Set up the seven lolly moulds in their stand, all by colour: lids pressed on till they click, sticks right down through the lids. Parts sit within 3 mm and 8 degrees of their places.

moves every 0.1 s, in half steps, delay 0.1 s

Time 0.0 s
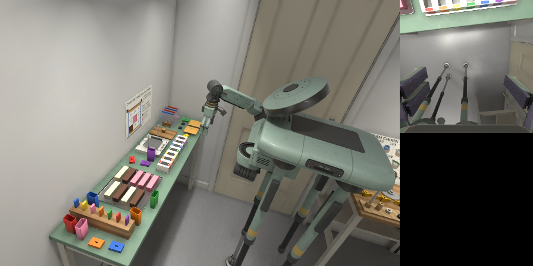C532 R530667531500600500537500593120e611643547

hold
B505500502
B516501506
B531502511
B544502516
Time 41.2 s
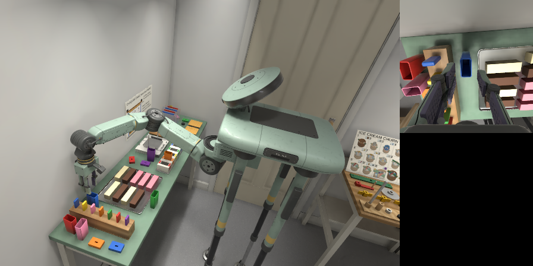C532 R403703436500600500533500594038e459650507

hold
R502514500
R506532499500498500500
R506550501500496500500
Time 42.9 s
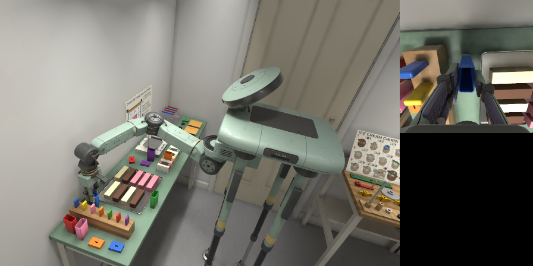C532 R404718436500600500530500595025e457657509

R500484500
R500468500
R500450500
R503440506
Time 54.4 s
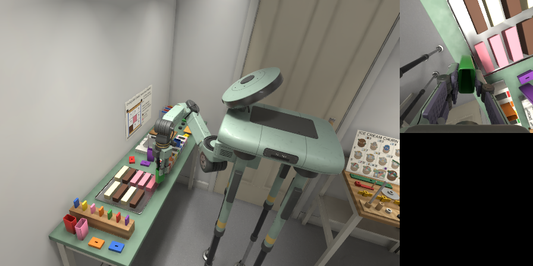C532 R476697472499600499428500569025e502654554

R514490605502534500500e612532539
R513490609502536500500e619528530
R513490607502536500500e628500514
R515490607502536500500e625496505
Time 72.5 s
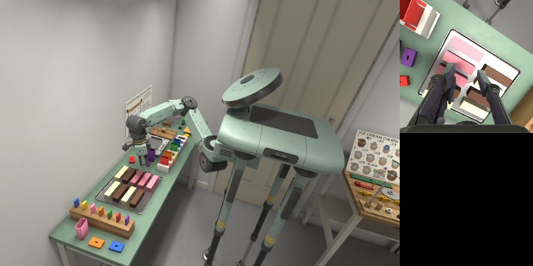C532 R452701475515599501530496405038e498646550

R445502408495464507500
R445502406497464505500
R445500408497466505500
R445500406497466507500
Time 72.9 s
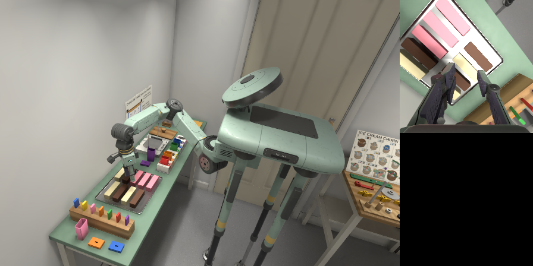C532 R440701455512599502554495416038e479646535

R443500406497464507500
R445500408495464505500
R446500410495466505500
R443500408495466507500
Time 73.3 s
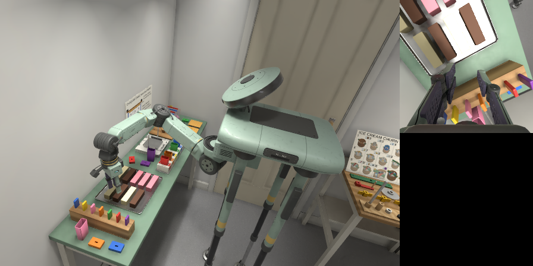C532 R429701435509600502574495433038e464648517

R443500406497466507500
R443502408497464507500
R443506408497464507500
R446512414495464507500e480510410
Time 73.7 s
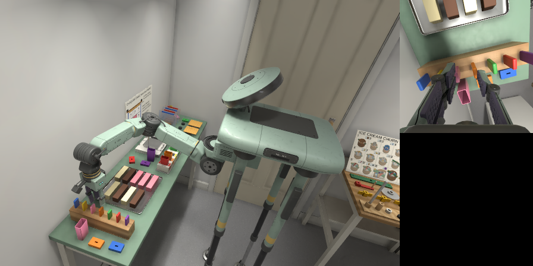C532 R417701415505600502589497455038e455651496

R449516420495464507500
R462520444497470507500
R476526468497478505500
R488520488498488502500
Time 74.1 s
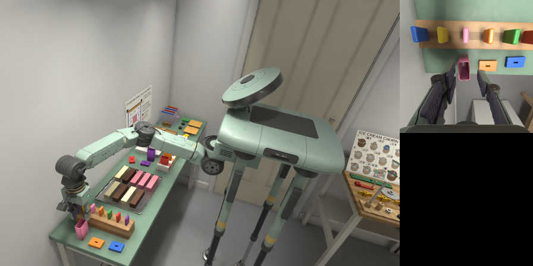C532 R408706399501600500598499480038e451655477

R496508499
hold
hold
hold
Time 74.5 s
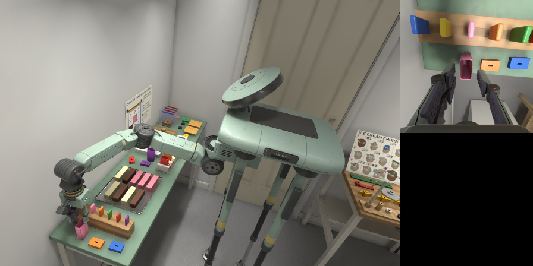C532 R407707398500600500598500481038e451656476

R500510500
R500522500
R498536500
R498546500
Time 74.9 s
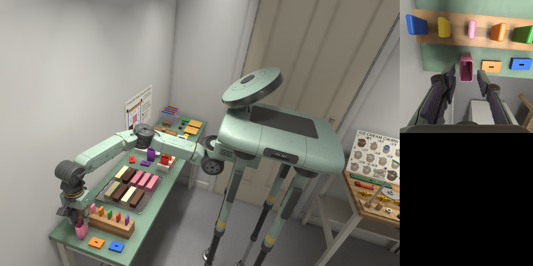C532 R407710398500600500598500481038e451657477

R500540500
R500526500
R500514500
hold
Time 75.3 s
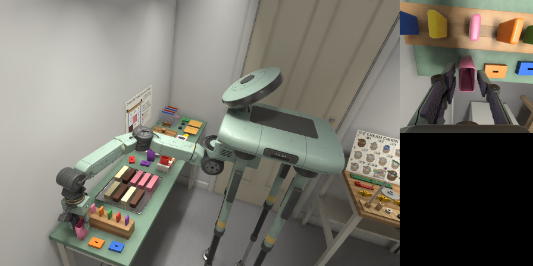C532 R407718398500600500598500481038e450660477

R500500500
R500498500500500500483
hold
hold
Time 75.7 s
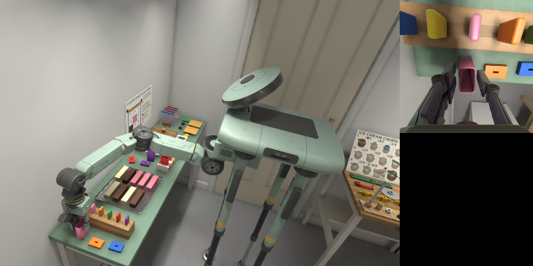C532 R407718398500600500598500481034e450661478

hold
hold
hold
R500498500
R500484500
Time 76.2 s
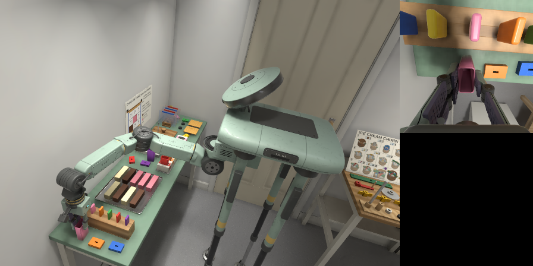C532 R407718398500600500598500481025e450661478

R500464500
R500434500
R500410498
R502398500
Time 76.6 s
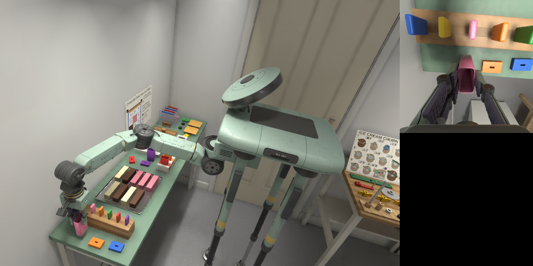C532 R407707398500600500598500481025e451657477

R503402504500498500500
R509416519500488500500
R521438537500476500500
R535458563500468500500
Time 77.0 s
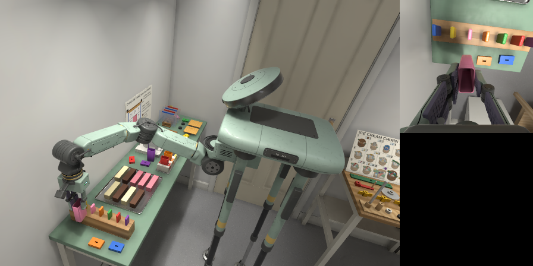C532 R409688401500600500599500487025e454647475

R547472581500466500500
R550486591502466498500
R553494592502468498500
R555498594502468498500
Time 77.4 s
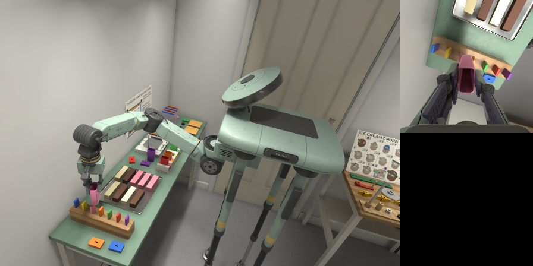C532 R419682419499600500599501513025e457644494

R553500594502470498500
R553500596501468496500
R553500592499468496500
R553500594500468498500
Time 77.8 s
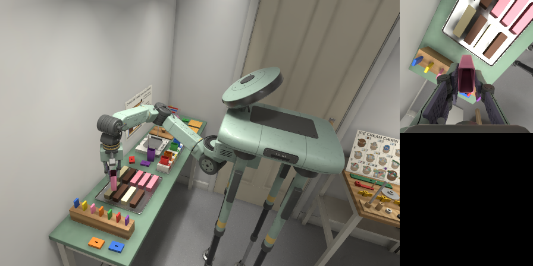C532 R430682439499600500593501536025e465645516

R555498596502470498500e560508585
R553498594502470498500e571498581
R553498592502468498500e583492579
R553500592502470498500e586496572
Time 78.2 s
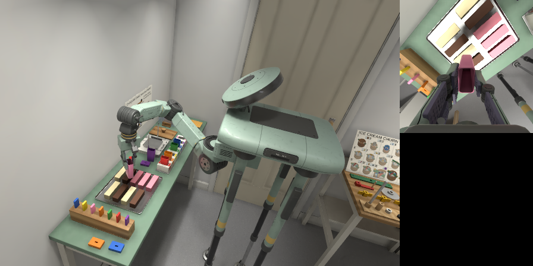C532 R442681459499600500582501557025e478648535

R553498594500470498500e593498569
R555498596500468498500e603500565
R555500596500468498500e612498558
R555500596502468498500e616496549
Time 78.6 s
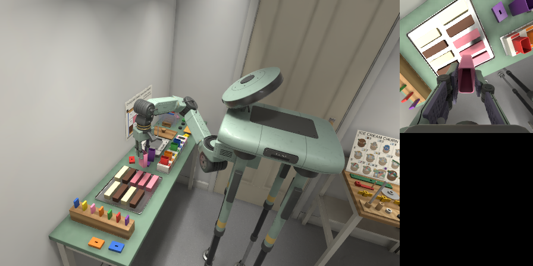C532 R453681480499600500567501574025e498647550

R553498594502468498500e614500539
R553498594500468500500e621500528
R553500594500470500500e627498518
R553502594500468498500e622502511
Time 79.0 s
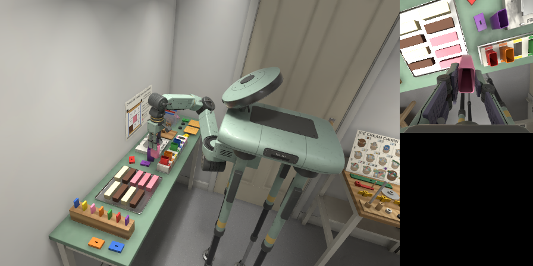C532 R465681500499600500548501588025e524647559

R550508587502468498500e612500501
R535512563502476500500e586494493
R521512537502484500500e548500496
R509508515e516504499
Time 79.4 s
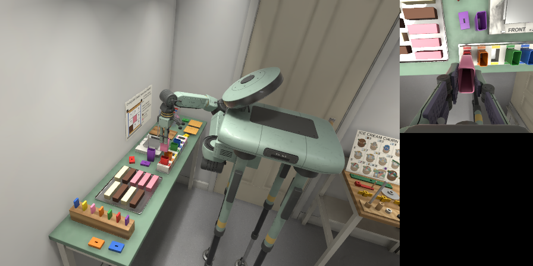C532 R474682516500600500529500596025e548647560

R501504504e502502500
hold
hold
R500500500
B499497500
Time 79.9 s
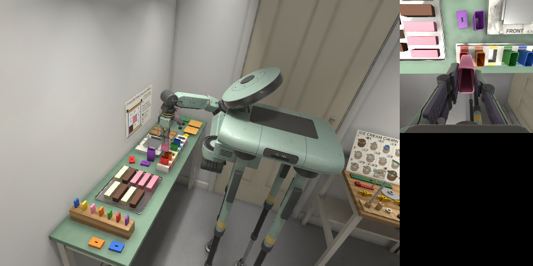C532 R475683517500600500527500596025e550648560

B499493500
B500487501
B500482501
B500478501
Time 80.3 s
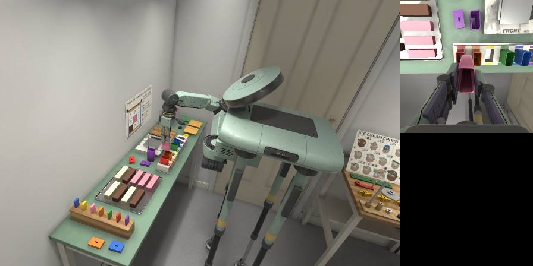C532 R476683520500600500527500596025e551648562

B499473501
B499469501
B500466501
B500463501
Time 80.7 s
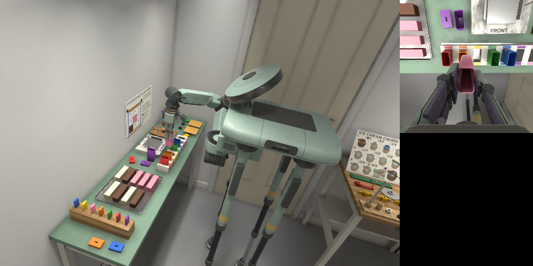C532 R479683532500600500527500596025e554648573

B499461502
B499459502
B499458502
B500458502
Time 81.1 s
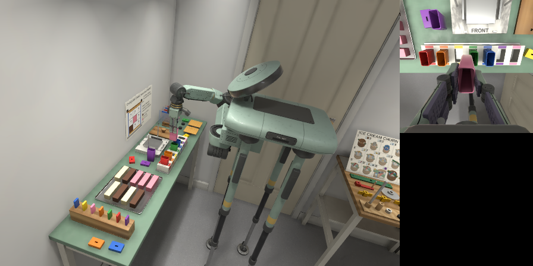C532 R484683548500600500526500596025e558648589

B500458502
B499458502
B499461501
B499462501
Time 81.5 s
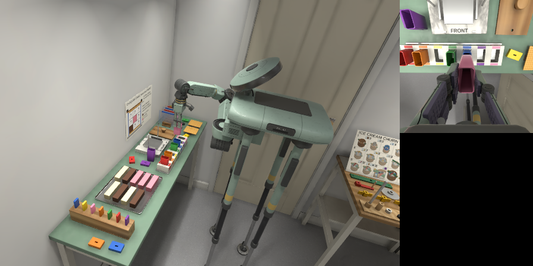C532 R488683565500600500526500597025e562648607

B500465502
B500468502
B500472501
B499476501
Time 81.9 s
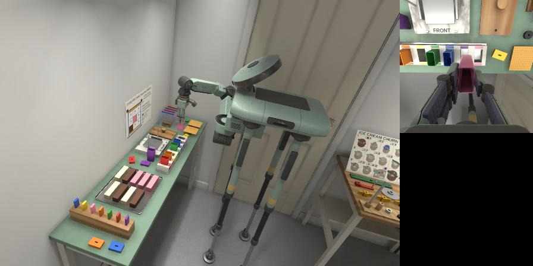C532 R492683579500600500525500597025e566648621

B499481501
B500485500
B500490500
hold
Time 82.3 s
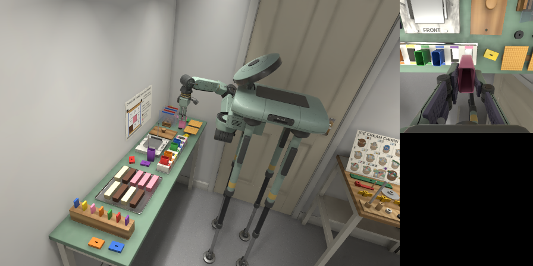C532 R494683586500600500525500597025e568648630

hold
hold
hold
hold
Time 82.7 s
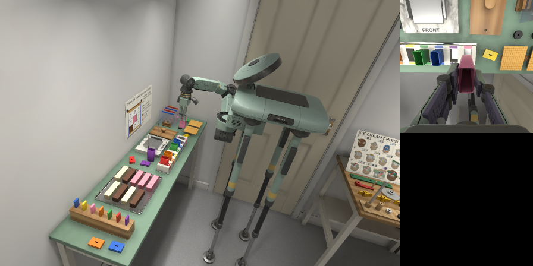C532 R494683586500600500525500597025e568648631

hold
hold
R502496502
R502498502
R505522503500502500500
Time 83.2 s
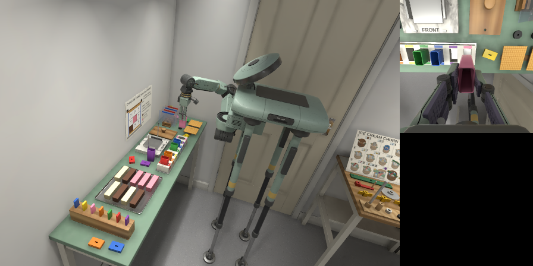C532 R494683587500600500525500597025e569648631

R507550505
R507574505500502502500
R504582501e516540510
R502568500e509530507
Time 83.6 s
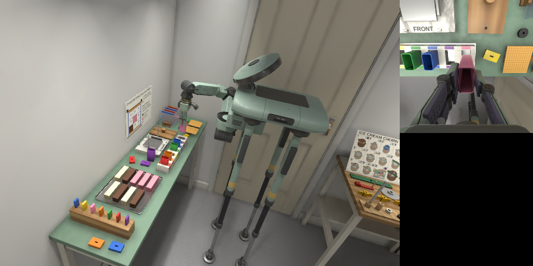C532 R496695587499600500527500596025e571654632

R500544500e505520505
R500520500
hold
hold
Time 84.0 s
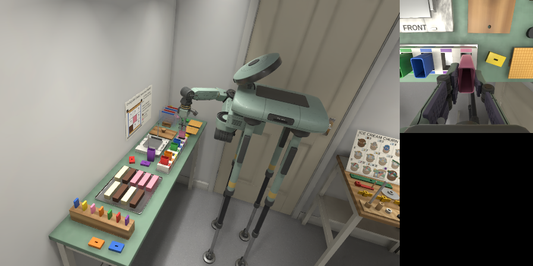C532 R496703587499600501527500596025e572658634

hold
R500512500
R500528500
R500542500
R500550500
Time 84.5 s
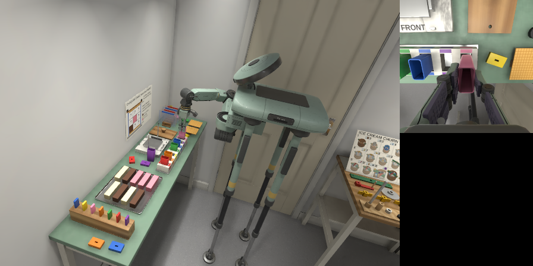C532 R496706587499600500527500596025e572660634

R500544500
R500530500
R502514500
hold
